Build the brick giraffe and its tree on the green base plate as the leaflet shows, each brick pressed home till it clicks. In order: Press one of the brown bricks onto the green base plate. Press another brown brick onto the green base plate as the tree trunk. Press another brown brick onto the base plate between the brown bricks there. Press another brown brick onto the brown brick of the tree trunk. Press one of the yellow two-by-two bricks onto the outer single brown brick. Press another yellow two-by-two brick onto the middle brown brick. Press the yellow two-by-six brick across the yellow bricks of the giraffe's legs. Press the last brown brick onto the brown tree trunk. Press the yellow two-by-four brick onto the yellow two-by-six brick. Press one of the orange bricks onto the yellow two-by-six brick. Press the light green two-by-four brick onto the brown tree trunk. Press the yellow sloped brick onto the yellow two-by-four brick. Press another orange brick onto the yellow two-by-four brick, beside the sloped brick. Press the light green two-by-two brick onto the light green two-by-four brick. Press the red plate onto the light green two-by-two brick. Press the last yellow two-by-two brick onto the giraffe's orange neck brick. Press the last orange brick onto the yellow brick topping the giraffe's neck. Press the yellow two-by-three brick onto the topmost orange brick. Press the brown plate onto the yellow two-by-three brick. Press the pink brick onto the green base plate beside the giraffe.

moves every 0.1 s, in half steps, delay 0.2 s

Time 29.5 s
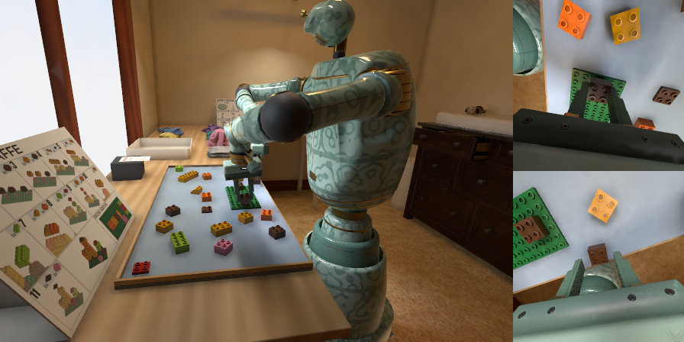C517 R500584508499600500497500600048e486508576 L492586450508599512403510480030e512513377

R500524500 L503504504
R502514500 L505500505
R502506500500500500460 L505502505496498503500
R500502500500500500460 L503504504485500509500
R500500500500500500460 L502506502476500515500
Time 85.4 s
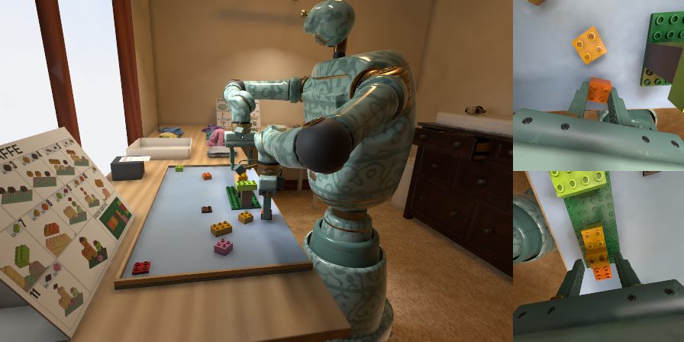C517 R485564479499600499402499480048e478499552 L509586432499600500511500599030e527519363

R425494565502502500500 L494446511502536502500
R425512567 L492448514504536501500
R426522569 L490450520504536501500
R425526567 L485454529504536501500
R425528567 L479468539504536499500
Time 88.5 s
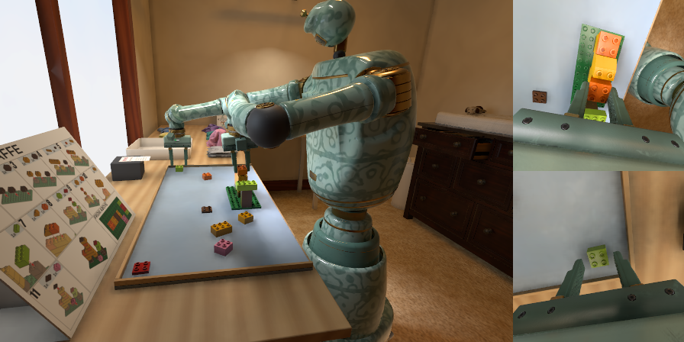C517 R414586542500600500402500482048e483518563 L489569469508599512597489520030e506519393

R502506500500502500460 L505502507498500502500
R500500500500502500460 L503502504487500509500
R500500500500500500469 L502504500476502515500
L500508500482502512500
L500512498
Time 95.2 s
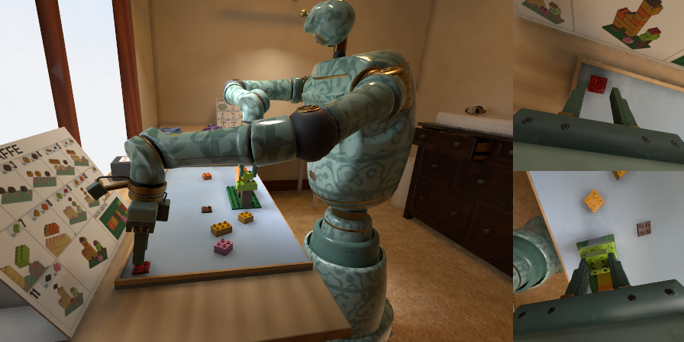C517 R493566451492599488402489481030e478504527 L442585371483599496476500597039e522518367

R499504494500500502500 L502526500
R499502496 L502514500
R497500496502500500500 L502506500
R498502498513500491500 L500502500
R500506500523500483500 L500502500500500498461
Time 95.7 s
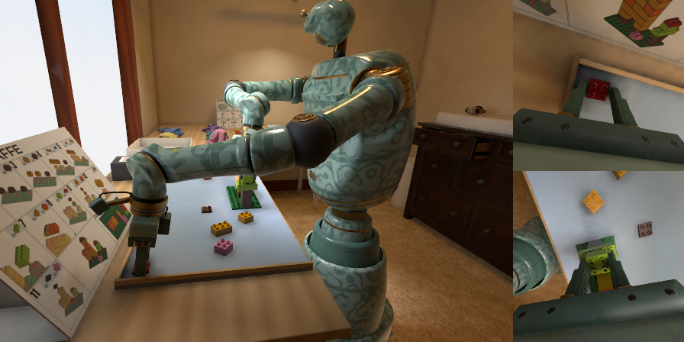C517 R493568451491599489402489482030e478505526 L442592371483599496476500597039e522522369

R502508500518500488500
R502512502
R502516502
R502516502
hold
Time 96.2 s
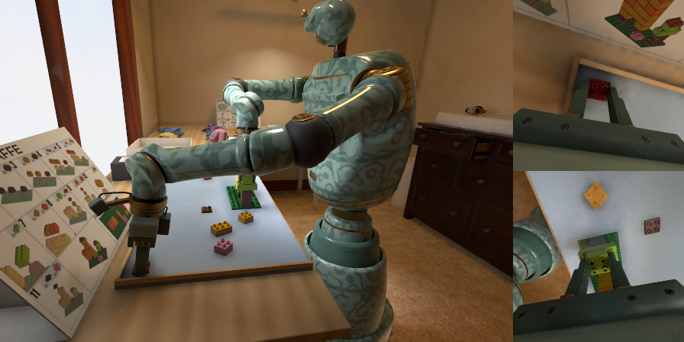C517 R492569450499600500402499481030e479503521 L442592371484599496476501597031e521521370

hold
R502508502
R502502502502500500518
R502500502
hold
R500498500
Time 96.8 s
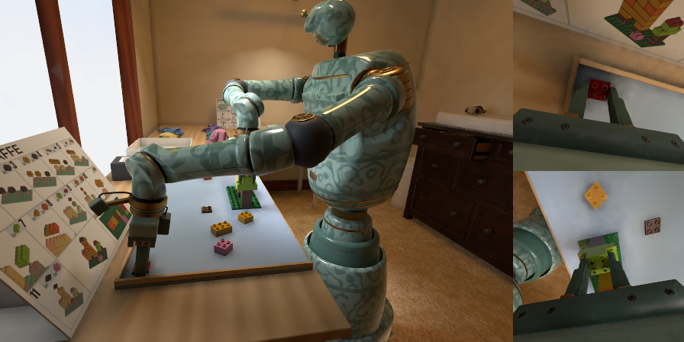C517 R493569451499600500402499481048e479503520 L442592371485599496476500597031e521522369

hold
hold
hold
R494472511 L514480520498500502500
R485446525500498500500 L528458541e525472463
R471446548498494500500 L542444557498502502500
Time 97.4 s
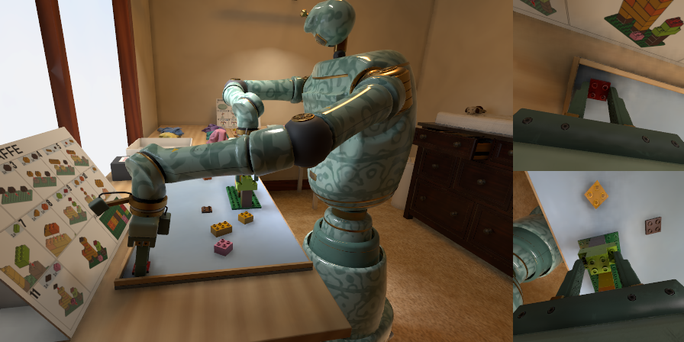C517 R492567451499600501402499481048e479502522 L443591373484599495476501597031e523521368

R456464570500490500500 L548444570498502500500
R446482582500490500500 L549448576496500501500
R447496584500492500500 L549452576496500501500
R447508586502492500500 L550452578498502500500
R447514584502490500500e508526582 L552454580498502500500
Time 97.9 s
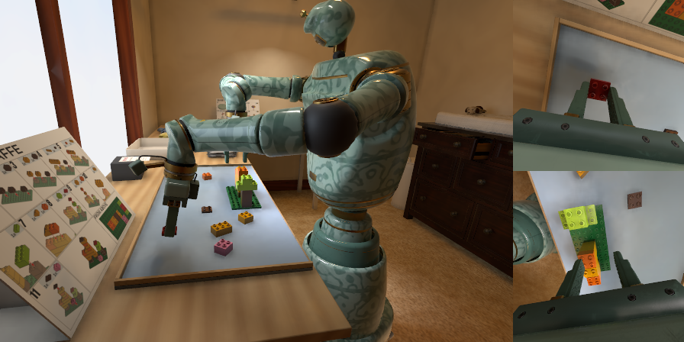C517 R480558470499600500404499474048e477497542 L455577391481598492476503597031e528513360

R448520581500490500500 L552458580496500501500
R448526581500490500500 L553462584496500501500
R450532581500490500500 L555466585496502501500
R450536579500492502500 L555470585
R452540577500492502500 L555476583496500501500
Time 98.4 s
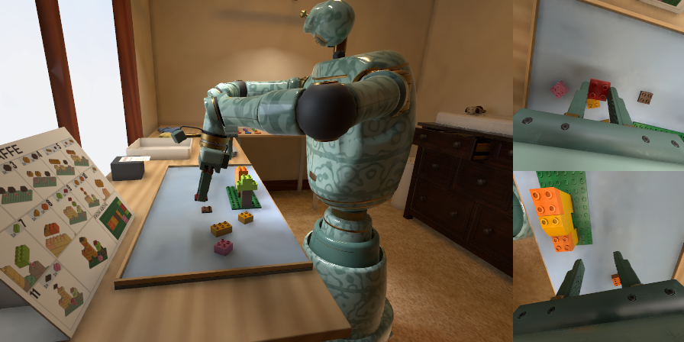C517 R465565493500600500407500464048e481505564 L469566413478597489478506597031e525506362

R453544574500490500500 L555480585496500501500
R454546570500490500500 L555484587496502501500
R460548565500492502500 L555488587496502501500
R467544553500494502500 L555492585
R477538537500496502500 L552496580498500502500
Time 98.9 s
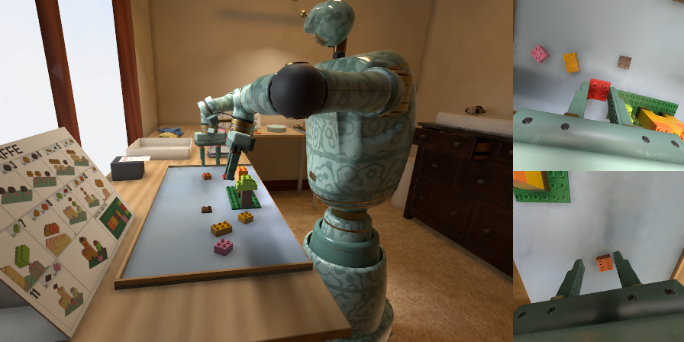C517 R452577513500600500410500456048e487514576 L484561436477596486478509597031e514499374

R487522519 L543508565498500502500
R497506505 L531516547498502500500
L517510525
L507502507
R502498500
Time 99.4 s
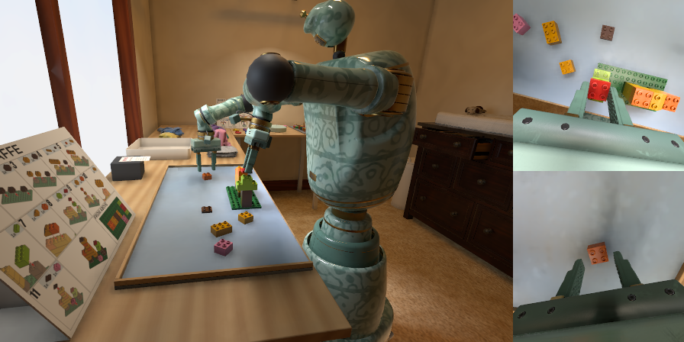C517 R449582518499600500411499455048e489517578 L494563452475596484479511597031e505496389

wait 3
L500500500
hold
L502500500
L502500500
hold
hold
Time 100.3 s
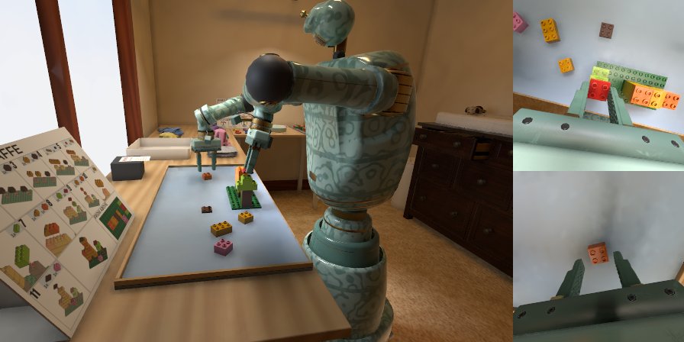C517 R449582518499600500411499455048e489516578 L494563452475596484479510597031e505496389

L500506500
L500512500
L500510498
L499504494
L497502493
L497502494502500500500
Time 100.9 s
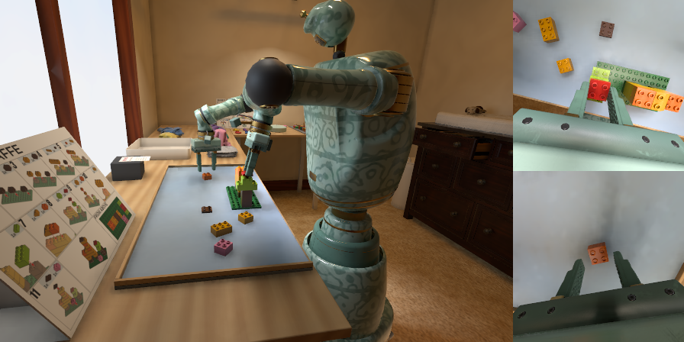C517 R449582518499600500411499455048e489516578 L493565451475596484479510597031e505498388

L500502498513500491500
L502504500524500485500
L502508502518500488500
L502512502
L502514502
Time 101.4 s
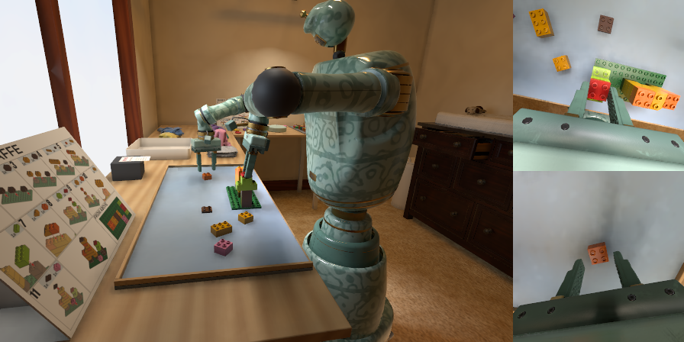C517 R449582518499600500411499455048e489516578 L493566451483598496480500598031e509503381

L500514500
L500514500
hold
hold
L502508500
L502502500502500500518
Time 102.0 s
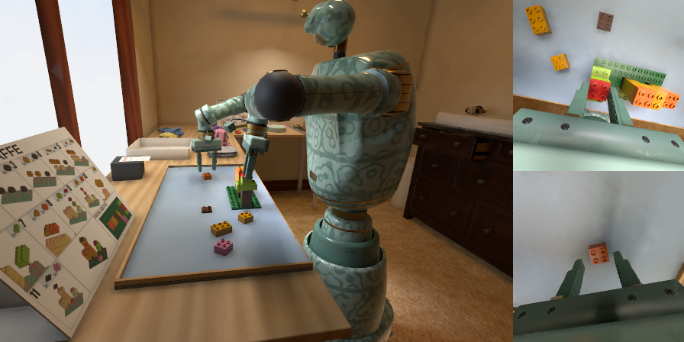C517 R449582518499600500411499455048e489517578 L493566451483598496480501598031e509503381

L500500500
hold
L502498502
hold
hold
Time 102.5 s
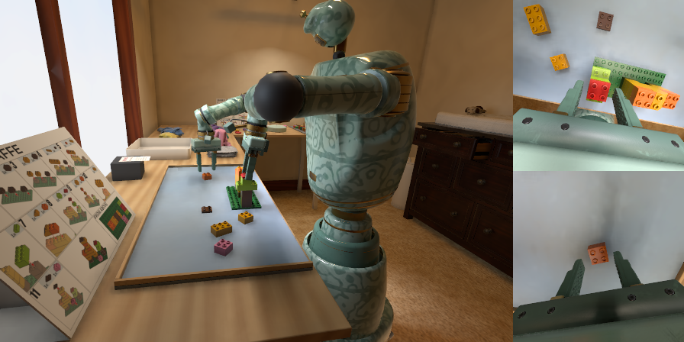C517 R449582518499600500411499455048e489516578 L493566451483599497480500598049e509504381

hold
L504468489500494498497
L507442474499486496494
L505454444503478493500
L501484420504472489497
L498528417504468489500
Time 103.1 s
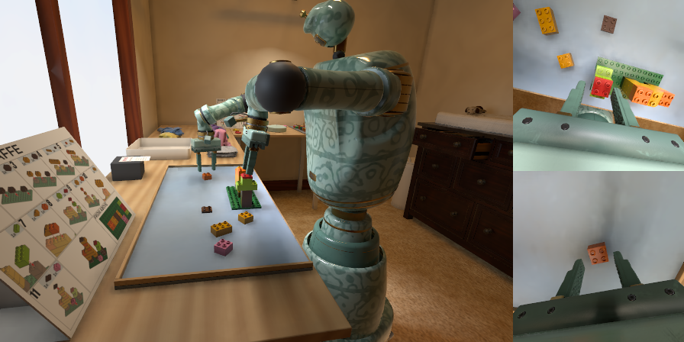C517 R449582518499600500411499455048e489516578 L494559447485599496473500596043e513497375

L499564431504466489500
L499584451504468489500
L500588469504470491500
L501578485505476493500
L503562495503482495500
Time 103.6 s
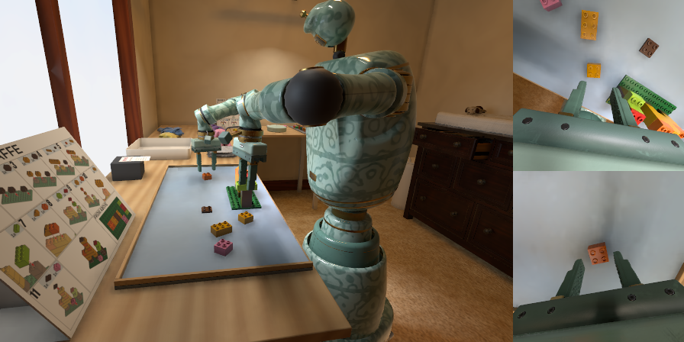C517 R449582518499600500411499455048e489516578 L494572429497600498445500584040e523508363

L502534500
L502510500
hold
hold
R502514500 L500514502500498500500
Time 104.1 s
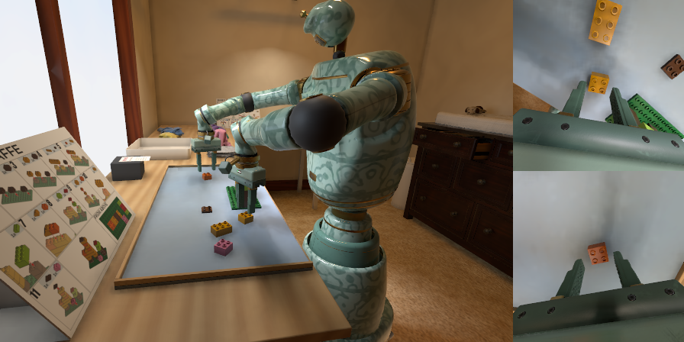C517 R449582518499600500411499455048e489516578 L494584427500600499436501577040e524513363

R502530500500498500500 L500528502
R500532500 L500530500
R500524500500500500500 L502524500
R502514500 L502514500
R502506500 L502506500
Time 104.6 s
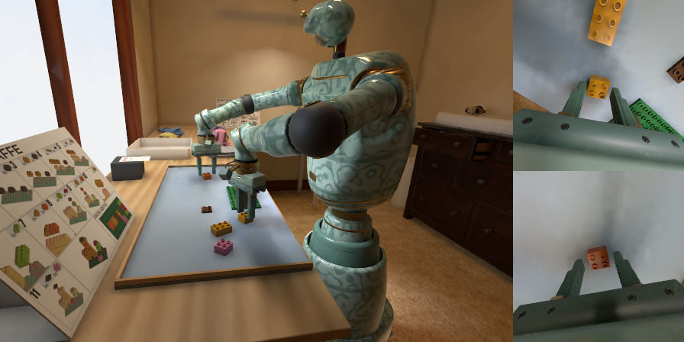C517 R449588518499600500411499454048e489520577 L494589427500600499436501577040e525517364

L500502500
hold
hold
R500500502500500500460 L502498500500500500460
R500500502500500500460
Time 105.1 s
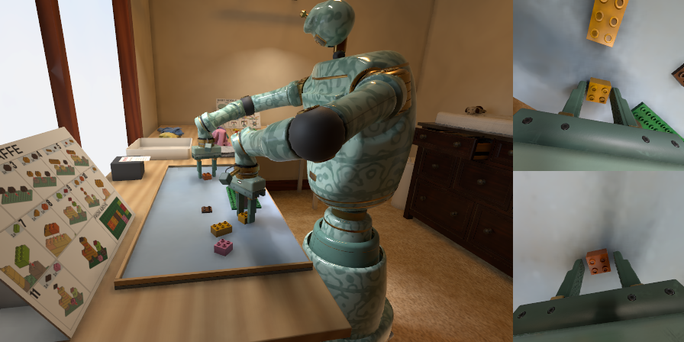C517 R449590518499600500411499454048e489520577 L494591427500600499436501577040e525517364

R500498500500500500460
L500500500
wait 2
L493470505500504502500
R502500500 L484440513501508504500
L474424525501514504500
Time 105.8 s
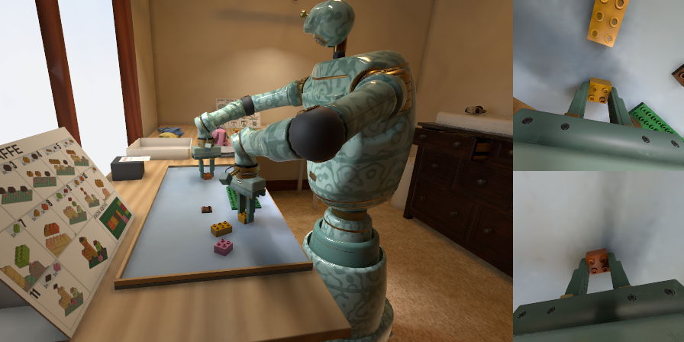C517 R449590518499600500411499454030e489520577 L494590427500600499436501577030e524516364

L462420534501520504500
L455422541501522506500
L454428548502522508500
L465434560502522508500
L481442573503522506500
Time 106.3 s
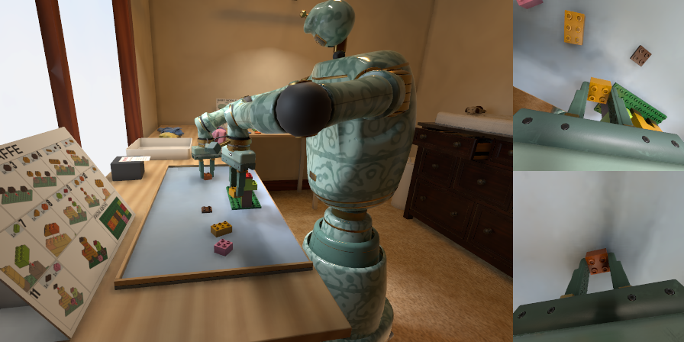C517 R449590518499600500411499454030e489520577 L484570436495600501450497586030e516505371

L504458583503522506500
L525478587503522507500
L537492587503522507500
L542502580503520506500
L534514563503516504500
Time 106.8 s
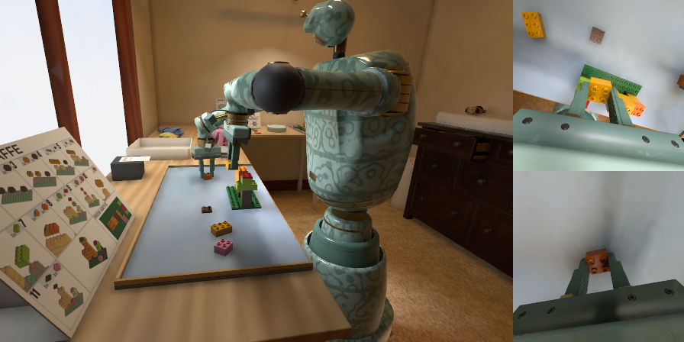C517 R449590518499600500411499454030e489520577 L484558457490599504469493595030e506500386

L525522544503512504500
L512516522
hold
L502500500
hold
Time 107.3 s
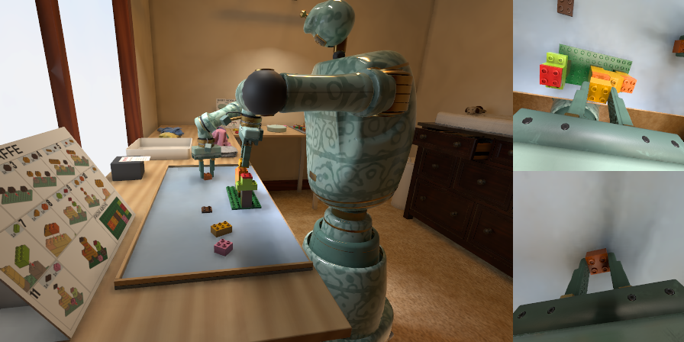C517 R449590518499600500411499454030e489520577 L490562470487599507480490598030e503502394

hold
L502498500501500496500
L502498500502502491500
L500506500
L500512500
L498508502
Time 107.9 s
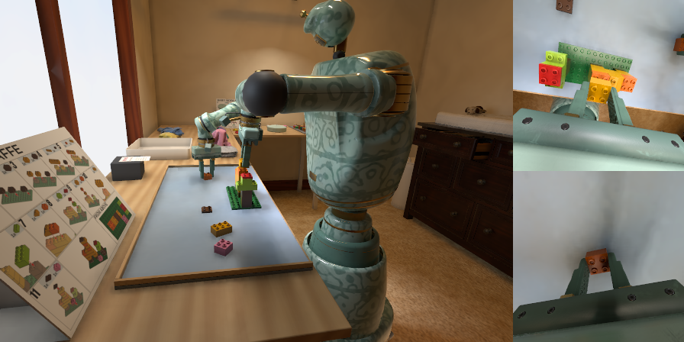C517 R449590518499600500411499454030e489520577 L490562470491599509481490598030e503504393

L496504503
L494502503
L494500503498500498500
L498502502491500487500
L502504502485500476500
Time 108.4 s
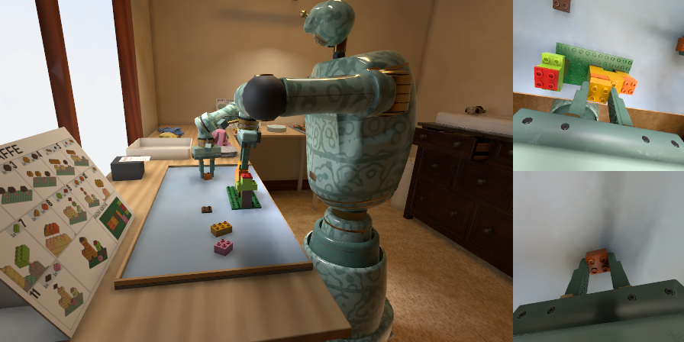C517 R449590518499600500411499454030e489520577 L489564470492599508481490598030e503504394

L500506500489500484500
L502510500495500495500
L502514500
L502516500
hold
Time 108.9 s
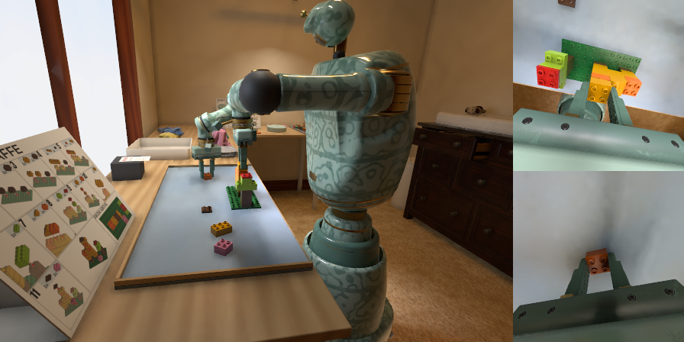C517 R449590518499600500411499454030e489520577 L489565470503600500480501598030e501502399

hold
L502506500
L502500500502500498518
hold
hold
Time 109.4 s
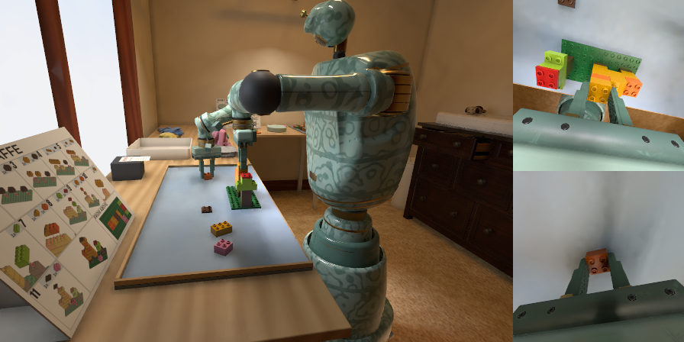C517 R449590518499600500411499454030e489520577 L489565470503600500480501598030e501503400

hold
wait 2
R507466493498502500500 L498466490500496500500
R517434482498506500500 L495438474500492500500
R534422463496510501500 L489454443498488502500
R548430444494510501500 L486492415498484502500
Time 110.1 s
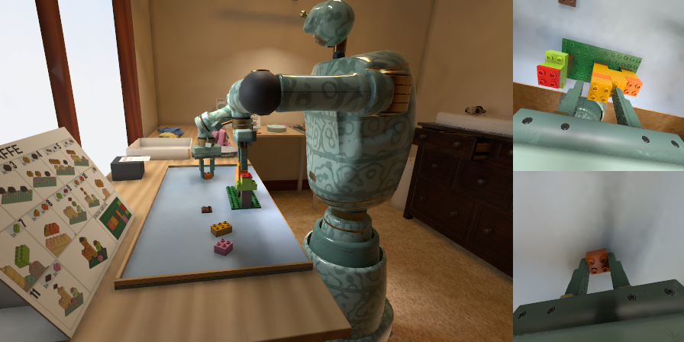C517 R450585517499600499410498455030e489517578 L489560469503600501478500598048e502498397

R558442432494512501500 L483522401500480500500
R563452427494512501500 L483540401500480500500
R565456426494512501500 L485548403498482502500
R565456426492512502500 L486548405498482502500
R567456424492512502500 L486548405498482500500
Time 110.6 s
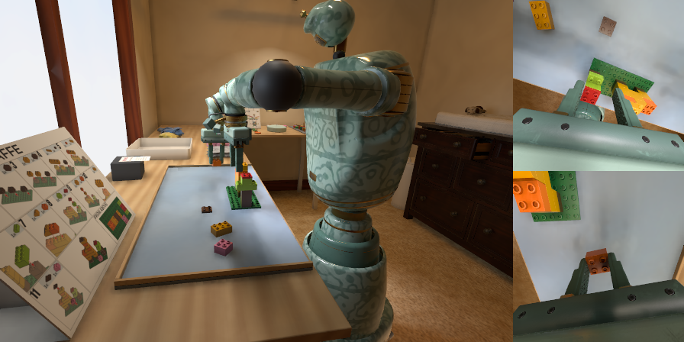C517 R464568500496600494406494466030e484509572 L484563445502600501462500593048e512502376

R567458424494512501500 L484546405498482500500
R565460426494512503500 L484548407498482502500
R560464431494512503500 L487548413498482502500
R552482441494510501500 L489546431498484502500
R538498456496508501500 L493540452498490502500
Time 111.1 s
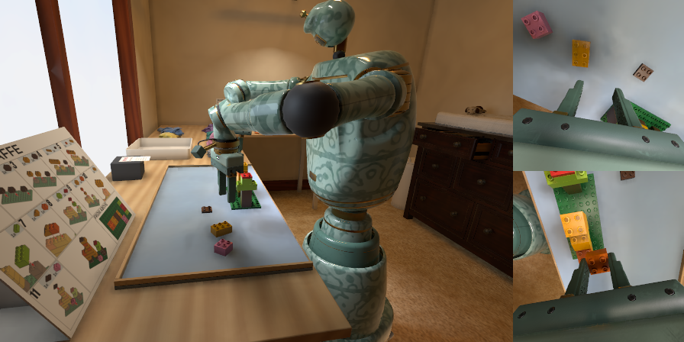C517 R482557479492599489403490477030e478500556 L480577419501600500447500585048e525510362

R520502478 L495524476
R507500495498500500500 L499506494500498500500
hold
hold
R500506500 L500514500
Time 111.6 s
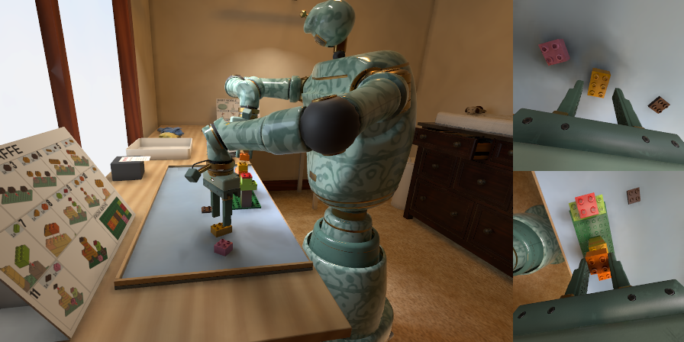C517 R489556472491599487402489482030e477499549 L479584410501600500441500581048e528513360

R500514498 L500528500
R497512496 L502530502
R497504494 L502524502
R497502494 L502516500
R497502494502500498500 L500508500500500500460
